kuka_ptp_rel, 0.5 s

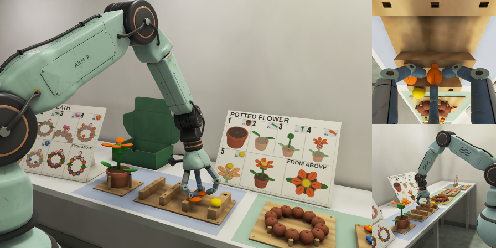R joints 11 45 91 -21 36 36, 515 -170 36, -2 -24 -97, 87 -49 11, 35, tips 0 -26 133, 22 12 133, -22 13 132. Torso joints 281. Base. Camera -310 -501 457, 88 42 -21, 44 -90 3

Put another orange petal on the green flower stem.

GRIP(28.2)
SET_thumb({thumb_x 0.0, thumb_y 4.0, thumb_z 0.1})
SET_index({index_x -0.9, index_y -0.3, index_z -0.7})
SET_middle({middle_x -1.0, middle_y 1.2, middle_z 0.3})
